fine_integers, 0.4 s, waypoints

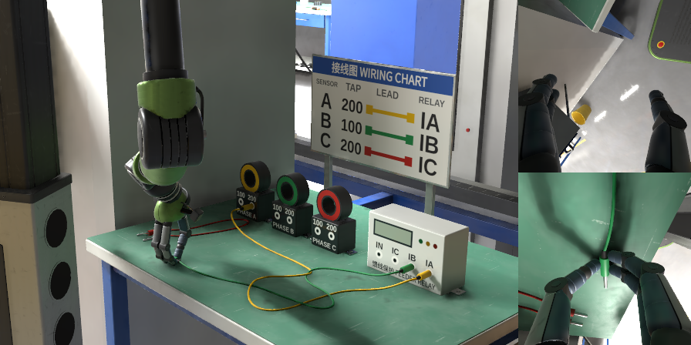R 314 -130 17, 1 2 -100, -96 26 -1, 10, tips 0 -14 146, 12 13 147, -12 13 147. L 286 220 137, 40 0 -92, -92 0 -40, 126, tips 0 75 145, 12 -74 147, -12 -74 147. Base. Camera -1151 -805 681, 91 30 -28, 31 -95 0
31438,-12979,1727,-18965,24811,77,1012,0,-1423,14593,1152,1322,14675,-1152,1276,14713,28554,21996,13727,-19931,19983,-4110,12610,0,7517,14544,1151,-7406,14655,-1152,-7406,14655,0,0,0

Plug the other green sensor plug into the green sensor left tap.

31355,-13023,1512,-18973,24850,119,0,0,1282,13013,1152,-654,13626,-1151,-914,13635,28558,21987,13732,-19933,19988,-4095,12610,0,7519,14542,1151,-7410,14652,-1151,-7410,14652,2,1,0
